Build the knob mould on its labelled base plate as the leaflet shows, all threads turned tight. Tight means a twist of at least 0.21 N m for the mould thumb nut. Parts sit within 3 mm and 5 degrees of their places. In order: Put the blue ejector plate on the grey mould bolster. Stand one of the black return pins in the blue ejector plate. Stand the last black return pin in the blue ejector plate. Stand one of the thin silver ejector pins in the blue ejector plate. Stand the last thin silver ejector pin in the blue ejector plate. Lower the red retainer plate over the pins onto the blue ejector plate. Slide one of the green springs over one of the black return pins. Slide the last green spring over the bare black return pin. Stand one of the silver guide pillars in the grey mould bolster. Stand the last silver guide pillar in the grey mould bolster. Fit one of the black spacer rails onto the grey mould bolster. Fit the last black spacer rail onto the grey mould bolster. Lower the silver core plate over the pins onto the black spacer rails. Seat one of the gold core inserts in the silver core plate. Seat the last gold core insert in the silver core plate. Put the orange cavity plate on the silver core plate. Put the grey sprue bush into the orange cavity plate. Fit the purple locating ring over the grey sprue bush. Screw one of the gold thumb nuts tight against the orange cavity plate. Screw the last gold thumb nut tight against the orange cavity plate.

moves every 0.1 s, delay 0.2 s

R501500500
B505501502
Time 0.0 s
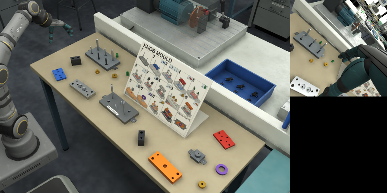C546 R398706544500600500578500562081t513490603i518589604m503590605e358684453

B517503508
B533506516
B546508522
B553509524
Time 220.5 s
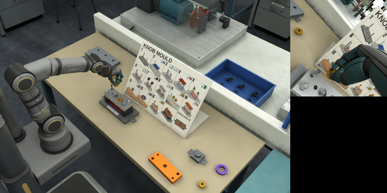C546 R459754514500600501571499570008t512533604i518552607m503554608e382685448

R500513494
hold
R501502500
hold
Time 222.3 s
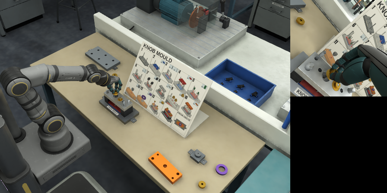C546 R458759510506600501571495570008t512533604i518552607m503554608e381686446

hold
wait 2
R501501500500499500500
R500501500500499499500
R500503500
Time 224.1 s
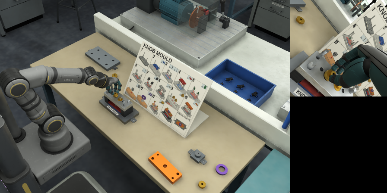C546 R458761510510600502570492570010t511528604i518550606m503552607e379686445

R505496494t501492500i501507499m501504498
R510491486t501487500i501513499m501510498
R519489473500501501500t501483500i500517500m500515500
R526491461499501502500t500481500i500518500m500517500
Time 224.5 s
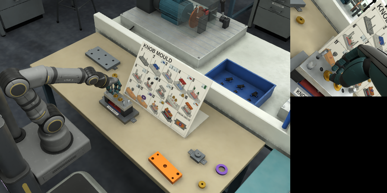C546 R459760509509600502570492570013t512527604i517552605m503552605e379687444

R532495453t500481500i500519500m500519500
R534498450499501502500t500480500i500519500m500519500
R535500449t500486500m500514500
R535501449499502501500
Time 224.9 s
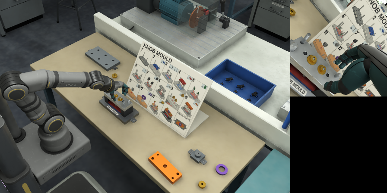C546 R467757497508600502571493570049t513509604i518571606m504570605e381687441

R535503449499502501500
R535504449499502501500
R535506449500502502500
R534508449500502502500
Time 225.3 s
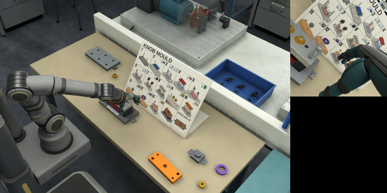C546 R480758476506600502573495569077t512495604i518584605m503584605e390686441

R532507452499502501500e548497564
R530504457e553505573
R528504461e556515558
R529508459499501500500
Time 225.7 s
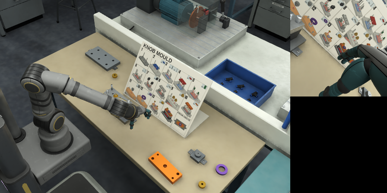C546 R492760458503600502574497567077t512494604i518584605m503584605e406685460

R531512454500501501500
R533515451500502501500
R533517450500502501500
R532520452
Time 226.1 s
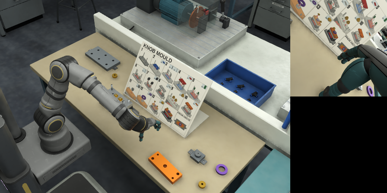C546 R501762445503600501574497567077t513494604i518584605m503584605e422691468

R530524455499501501500
R523527465499501501500
R516527476499501501500e524526484
R508520488
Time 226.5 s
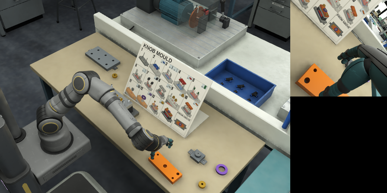C546 R513769427501600501575499566077t513494604i518584605m503584605e441703461

R504513496
R501506499
hold
hold
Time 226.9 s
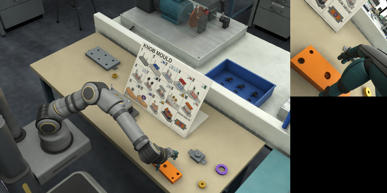C546 R517778421500600500576500565077t513495604i518584605m503584605e448711456

hold
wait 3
R499499501
hold
hold
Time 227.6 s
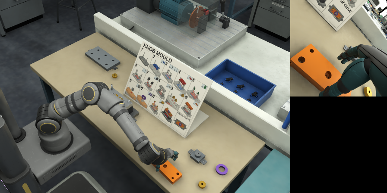C546 R517778421500600500576500565077t513495604i518584605m503584605e447711456

hold
R500507501t500502500i500498500m500498500
R500514502t500505500i500495500m500495500
R500519501
R500518501t500505500i500496500m500495500
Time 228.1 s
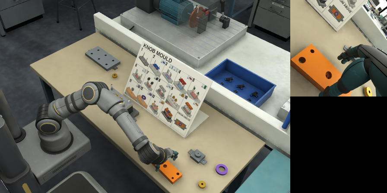C546 R517778421500600500576500565076t513495605i518584606m503584605e447710457

R500511500t500504500i500496500m500495500
R500505501t500505500i500496500m500495500
Rt500505500i500496500m500495500
Rt500505500i500496500m500495500
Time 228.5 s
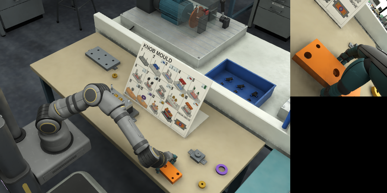C546 R517785421500600500576500565063t513501605i517577606m504577605e449712456

Rt500504500i500496500m500495500
Rt500504500i500496500m500495500
Rt500499500i500496500m499500500
Rt500505500i500497500m500498500
Rt501519498i500490499m500494499
Rt502532494i500482498m501489498
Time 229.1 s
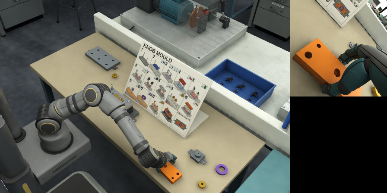C546 R517785421500600500576500565051t513508604i518571605m503571605e449712456

Rt503535492i500478496m500487497
R500498501t503535491i499477496m500485497
R498488504
R495476509
R488465520t502535491i500477496
R480460532e472470525
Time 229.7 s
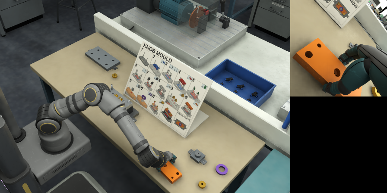C546 R516782422500600500576500565050t513508605i517571605m503571605e447710457

R474461542500499500500
R471464546
R470469548
R470471549500498501500
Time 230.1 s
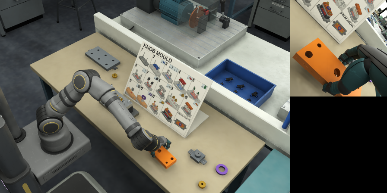C546 R508769436501600500576500565050t513508605i517571605m503571605e435698467

R469473550e441471501
R469475549e436473483
R471481544501499501500e438479452
R476486538e447489427
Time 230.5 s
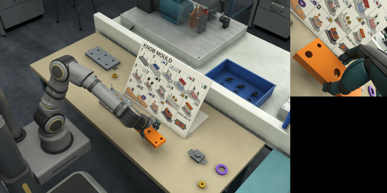C546 R497759453501600499575500566050t513508605i517570605m503571605e413687467

R480489534e462499430
R479483536500499499500
R473481545500498499500
R469482550
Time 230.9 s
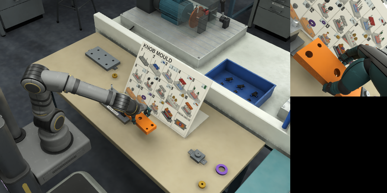C546 R488755467500600500574500567050t513508605i517571605m503571605e396685445

R468483552
R467486553501498501500
R467489554t501535491m501486497
R467494554
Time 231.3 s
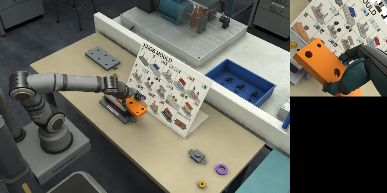C546 R477749485501600500573500568050t513508605i517571605m503571605e387686440

R468499552500499500500
R474508543
R481515531
R490516517501499501500
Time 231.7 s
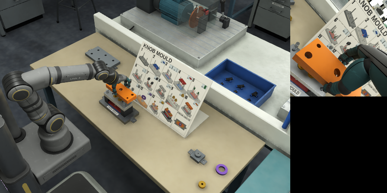C546 R466748502501600500572500569050t512508605i518570605m504571605e384686441

R496512507
R500506501
hold
hold
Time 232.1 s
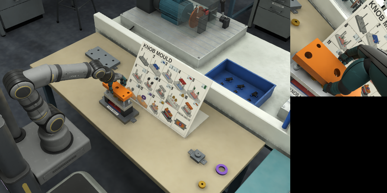C546 R462754508500600500572500570050t512508605i518570605m504571605e385686443

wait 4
R502499500
hold
hold
hold
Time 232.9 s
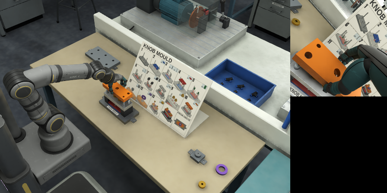C546 R462754508500600500571500570050t512508605i518570605m504571605e385686443

R500499500
R500501500499501500500
R500503499
R500506499
hold
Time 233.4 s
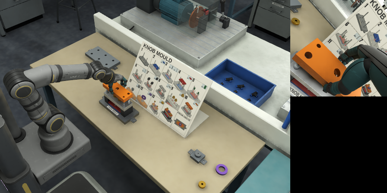C546 R462755507500600500572500569050t512508605i518570605m504571605e385686443

hold
hold
R501499500
hold
hold
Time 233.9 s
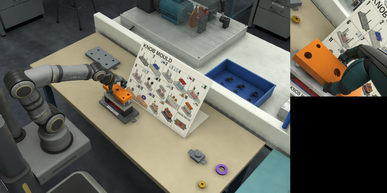C546 R462756507500600499572500569050t512508605i518570605m504571605e385686443

R501499500501500501500
R501500500t503535491
R501503500501500501500
R501506500
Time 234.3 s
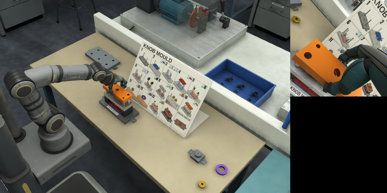C546 R462756507499600500572500569050t512508605i518570605m504571605e385686443

R501507500
R500508500
R500506500
R501504500
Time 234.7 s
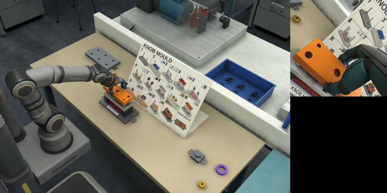C546 R462759507499600501572500569050t513508605i518570605m504571605e386685444

R501501500
hold
hold
hold
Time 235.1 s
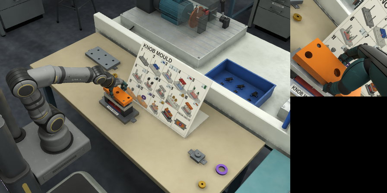C546 R462760507499600501572500569050t513508605i518570605m504571605e387685444

hold
R501500500499500499500
R501501500
R500503500
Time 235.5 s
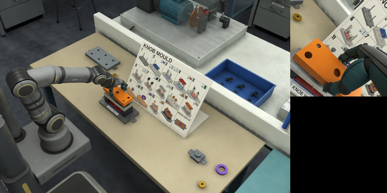C546 R462760507499600500572500569050t513508605i518570605m504571605e387685444

R501504500
R501506500
R501506500
R500506500
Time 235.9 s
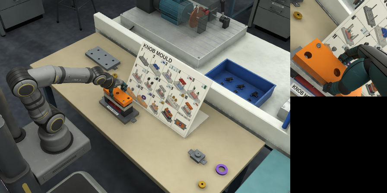C546 R462762507500600500572500569050t513508605i518570605m504571605e387685445

R501504500
R501502500
hold
hold
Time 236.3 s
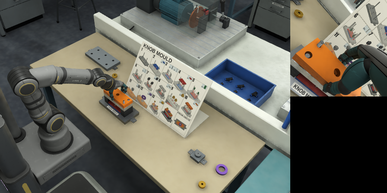C546 R462764507500600500572500569050t513508605i518570605m504571605e388685445

R500500500t503527495i499482498m500489498
Rt501509500i500494500m500496500
R500499500t500499500i500501500m500501500
R501498500t500499500i500501500m500501500
R501498500t500499500i500502500m500502500
R501497500t500498500i500502500m500502500
R501491500t500494499i500506500m500505500
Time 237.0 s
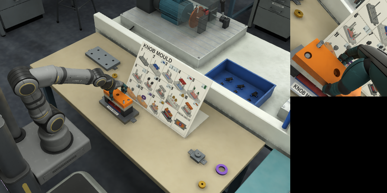C546 R462764507500600500572500569055t513505605i518572605m504573605e388685445

R502484499t500492499i500508500m500507500
R509478495t500495500i500505500m500505500
R518476489t500498500i500501500m500501500
R532479481t500501501
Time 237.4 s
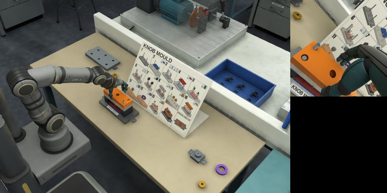C546 R463760507500600500572500569066t513500604i518579606m504578606e387685445

R543484474t500502500i500499500
R551491469
R553496467500499500500
R553503467
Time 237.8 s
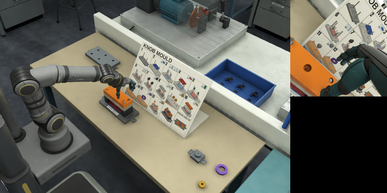C546 R477753498500600500572500569066t513500605i518579606m504578606e392684447

R550508469
R541514475
R529517482
R516514490
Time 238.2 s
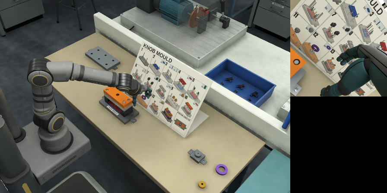C546 R495755487499600500571501570065t513501604i518579606m504578606e404684460

hold
hold
hold
hold
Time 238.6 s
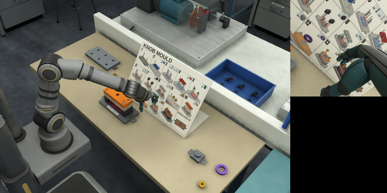C546 R499759485500600500571500570065t513501604i518579606m504578606e409686465

hold
R500500501
hold
R500500501
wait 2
B500497500
B500487500
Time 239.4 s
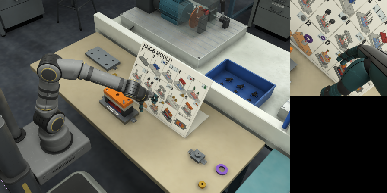C546 R498759485500600500571500570065t513501604i518579606m504578606e408685464

B500473500
B500459499
B501448499
B501441499
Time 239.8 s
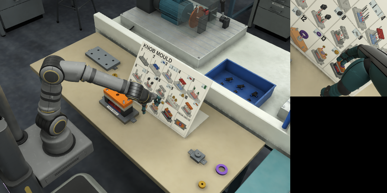C546 R505759478500600500571500570065t513501604i518579606m504578606e415685457

R501500500 B501437499
B500436499
B500439499
B501446499
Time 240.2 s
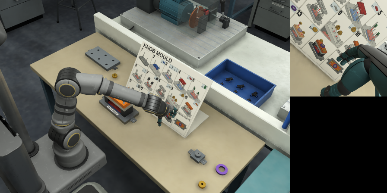C546 R521759462500600500572500570065t513501604i518579606m504578606e429685444

B501456500
B500469500
B500483500
hold
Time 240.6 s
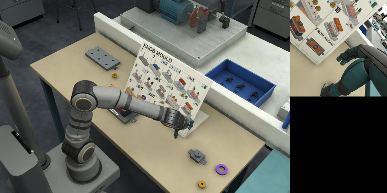C546 R536759447500600500572500570065t513501604i518579606m504578606e445685428

hold
hold
hold
R502501499t500501500
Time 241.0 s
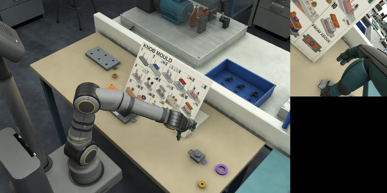C546 R538759445500600500572500570065t513501604i518579606m504578606e448685425

R509506495t500506500i500496500m500495500
R519513488
R530524481i500496500
R536533477t500501500i500501500m499500500
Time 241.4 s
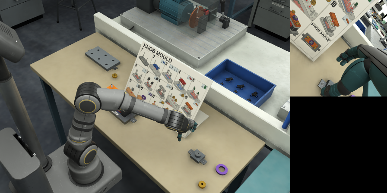C546 R540761443500600500572500570058t513504604i518576606m504575606e451687428

R533535479t500508500i500496500m500498499
R526531483t500501500i500498500m500499500
R515522490t500505500m500498500
R507514496t500497500i500499500
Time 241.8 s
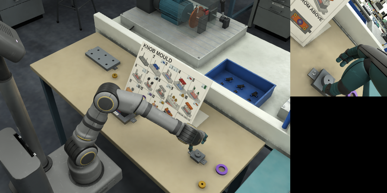C546 R552772436499600500572501570051t513510604i518573606m504573605e466694433

hold
R500502500
hold
hold
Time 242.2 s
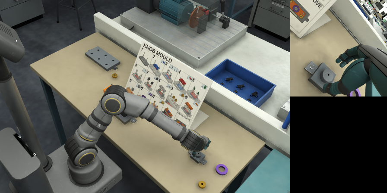C546 R554776435500600500572500570052t513507604i518572606m503572605e469696433

hold
R499505501t500503500i500498500m500497500
R499511501t500505500i500496500m500495500
R499516501t500505500i500496500m500495500
R500516501t500505500i500495500m500495500
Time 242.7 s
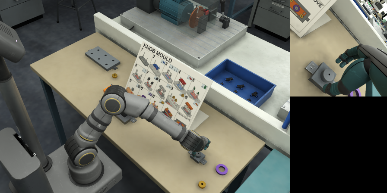C546 R553777435500600500572500570051t513508604i518571606m503571605e469696433

R500511500t500504500i500495500m500495500
Rt500504500i500495500m500495500
R500501500t500504500i500495500m500495500
Rt500504500i500494500m500495500
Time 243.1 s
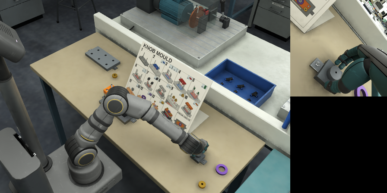C546 R553782435500600500572500570039t513513604i518565606m504564605e471697434

Rt500504500i500494500m500495500
Rt500504500i500499500m500495500
Rt500504500m500495500
Rt500504500m500495500
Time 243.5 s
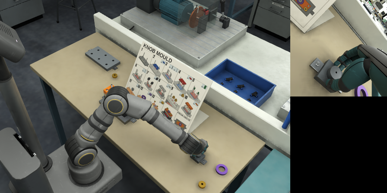C546 R553782435500600500572500570030t513518604i518562606m504558605e471698434

Rt500504500m500497500
R500499500t500503499i500495499m500499499
R500490501t500508498i500493498m500497498
R497480503t500512497i500490498m500495498
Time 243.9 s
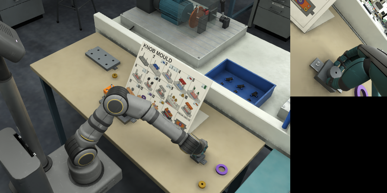C546 R553782435500600500572500570026t513520605i518561606m504556606e471697434

R487469511t500510498i500494499
R474466520t500507498
R463468529t500508498
R457472534t501509498i500494499
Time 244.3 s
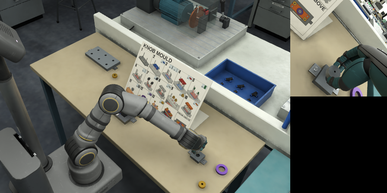C546 R551774437500600500572500570021t513522604i518557605m503555605e467695433

R454477537t501511497i500493498m500495498
R453480538t501512497
R452483539t501513497i499492498m500494498
R452485539
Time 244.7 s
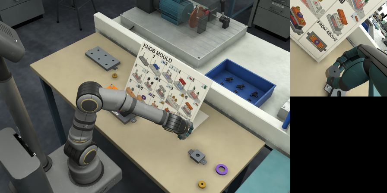C546 R533764451500600500572500569021t513522604i518557605m503554605e445685423

R452486539
R452486539
R452487539
R452489539
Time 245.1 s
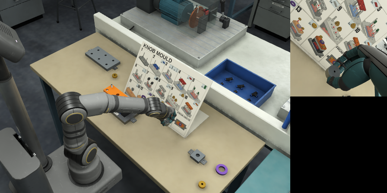C546 R515759465500600500572500570020t513523604i518557605m503553605e434684410

R451491539
R451492540
R451492540
R451493540
